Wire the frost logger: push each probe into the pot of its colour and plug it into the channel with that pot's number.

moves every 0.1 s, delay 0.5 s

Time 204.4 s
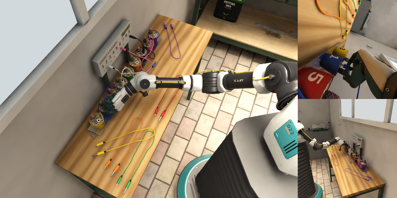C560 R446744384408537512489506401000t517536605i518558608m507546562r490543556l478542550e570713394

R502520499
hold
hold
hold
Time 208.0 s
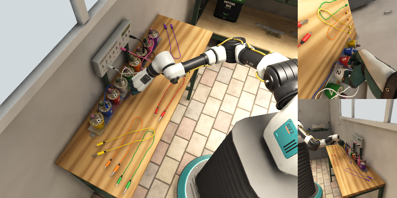C560 R486739411463583542437511423011t517529606i517565608m507543574r490540566l478539559e595689428

R514510533503527498500
R513511533503527500500
R512512533504527503500
R512513534505527504500
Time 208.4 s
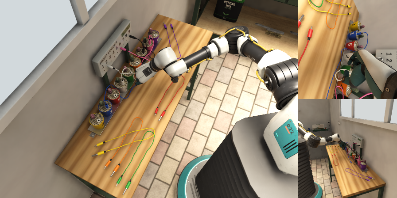C560 R495742425492586550415520452011t517529606i517565608m507543574r490540566l478539559e596682431

R511514534506526506500
R510514534507524508500
R509514531508522508500
R508513528507519508500
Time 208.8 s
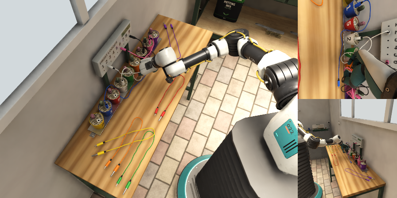C560 R501747439513585552403522489011t517529606i517565608m507543574r490540566l478539559e597689428

R506510521505514507500
R505507515504510506500r500500501
R503503508503506503500
hold
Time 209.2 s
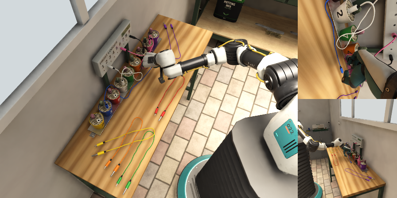C560 R506753454525582551404512527011t517529606i517565608m507543574r490540566l478539560e597699422

hold
hold
hold
Rr500501500
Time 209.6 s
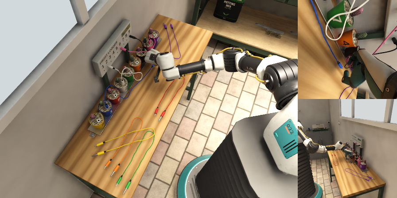C560 R508757463527581552411501545011t517529606i517565608m507543574r490540566l478539560e596703418

hold
R499498500
Rr499500499
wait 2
R498505498500500501500
R496512498500499501500
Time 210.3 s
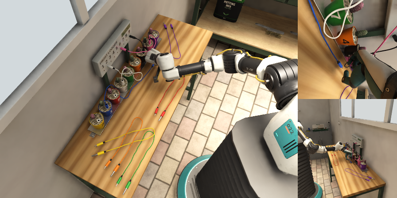C560 R508757463528581552411501546011t517529606i517565608m507543574r490541567l478539560e596703418

R496514498r501499500
R496512500
R497511500
R498510500
